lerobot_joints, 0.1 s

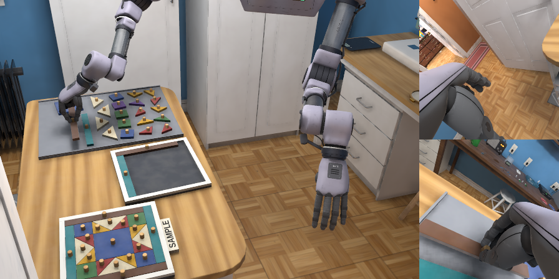R joints -37 60 92 11 -51 100, 283 -671 71, 0 0 -100, 37 -93 0, 4, tips 15 38 125, 21 59 126, 5 55 126, -11 41 61, -27 38 55. L joints 19 -12 81 -12 -64 2, 595 185 104, 0 0 -100, -100 0 0, 96, tips 15 12 123, 26 -105 124, 5 -106 125, -16 -106 122, -40 -102 103. Torso joints 716. Base. Camera 1490 77 894, -81 -17 -56, -21 98 1
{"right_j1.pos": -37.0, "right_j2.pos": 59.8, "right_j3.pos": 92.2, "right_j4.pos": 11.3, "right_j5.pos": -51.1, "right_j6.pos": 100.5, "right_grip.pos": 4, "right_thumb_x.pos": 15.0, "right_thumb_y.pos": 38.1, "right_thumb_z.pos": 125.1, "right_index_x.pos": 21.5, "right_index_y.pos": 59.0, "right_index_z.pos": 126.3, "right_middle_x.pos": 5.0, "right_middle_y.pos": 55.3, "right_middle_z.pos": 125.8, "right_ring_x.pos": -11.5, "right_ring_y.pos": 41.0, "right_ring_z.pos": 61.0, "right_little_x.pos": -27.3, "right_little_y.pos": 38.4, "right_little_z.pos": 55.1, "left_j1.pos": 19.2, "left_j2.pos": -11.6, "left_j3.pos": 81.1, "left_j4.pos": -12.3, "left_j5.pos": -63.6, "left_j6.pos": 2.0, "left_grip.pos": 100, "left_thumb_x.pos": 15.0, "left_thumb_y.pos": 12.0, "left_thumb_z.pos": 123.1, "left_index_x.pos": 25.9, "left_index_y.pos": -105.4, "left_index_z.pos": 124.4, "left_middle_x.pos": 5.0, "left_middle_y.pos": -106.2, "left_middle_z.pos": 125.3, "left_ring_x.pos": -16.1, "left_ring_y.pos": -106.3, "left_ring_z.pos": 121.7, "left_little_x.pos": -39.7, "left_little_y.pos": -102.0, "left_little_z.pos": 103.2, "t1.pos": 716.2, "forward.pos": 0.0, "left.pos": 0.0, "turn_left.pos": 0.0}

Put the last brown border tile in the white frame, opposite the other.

{"right_j1.pos": -36.2, "right_j2.pos": 58.1, "right_j3.pos": 95.7, "right_j4.pos": 9.2, "right_j5.pos": -51.1, "right_j6.pos": 95.7, "right_grip.pos": 0, "right_thumb_x.pos": 15.9, "right_thumb_y.pos": 44.6, "right_thumb_z.pos": 123.1, "right_index_x.pos": 21.4, "right_index_y.pos": 54.4, "right_index_z.pos": 125.0, "right_middle_x.pos": 5.0, "right_middle_y.pos": 53.6, "right_middle_z.pos": 125.0, "right_ring_x.pos": -11.4, "right_ring_y.pos": 40.6, "right_ring_z.pos": 61.0, "right_little_x.pos": -27.1, "right_little_y.pos": 38.5, "right_little_z.pos": 55.0, "left_j1.pos": 19.2, "left_j2.pos": -11.6, "left_j3.pos": 81.2, "left_j4.pos": -12.3, "left_j5.pos": -63.6, "left_j6.pos": 2.0, "left_grip.pos": 100, "left_thumb_x.pos": 15.0, "left_thumb_y.pos": 12.0, "left_thumb_z.pos": 123.1, "left_index_x.pos": 25.9, "left_index_y.pos": -105.4, "left_index_z.pos": 124.4, "left_middle_x.pos": 5.0, "left_middle_y.pos": -106.2, "left_middle_z.pos": 125.3, "left_ring_x.pos": -16.1, "left_ring_y.pos": -106.3, "left_ring_z.pos": 121.7, "left_little_x.pos": -39.7, "left_little_y.pos": -102.0, "left_little_z.pos": 103.2, "t1.pos": 716.1, "forward.pos": 0.1, "left.pos": 0.0, "turn_left.pos": 0.0}
